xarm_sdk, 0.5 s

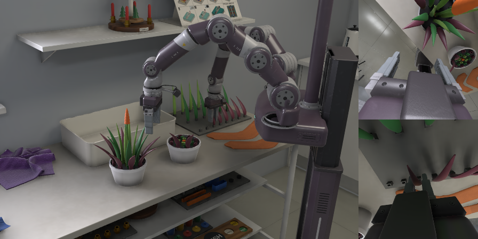R 374 -435 52, 1 -1 -100, -64 -77 0, 22. L 523 237 283, 0 0 -100, 0 -100 0, 94. Base. Camera 143 1649 922, 18 -90 -39, -98 -20 2
right.set_servo_cartesian([374.2, -434.9, 51.8, 180.0, -0.8, -39.6])
right.set_gripper_position(196)
left.set_servo_cartesian([523.4, 236.5, 283.5, -179.9, 0.1, 0.0])
left.set_gripper_position(850)
base.move(0.0, 0.0, 0.0)

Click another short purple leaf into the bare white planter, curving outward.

right.set_servo_cartesian([373.2, -434.1, 85.9, 180.0, -1.1, -39.6])
right.set_gripper_position(0)
left.set_servo_cartesian([523.2, 236.8, 283.6, -179.9, 0.2, 0.0])
base.move(0.2, 0.0, 0.0)
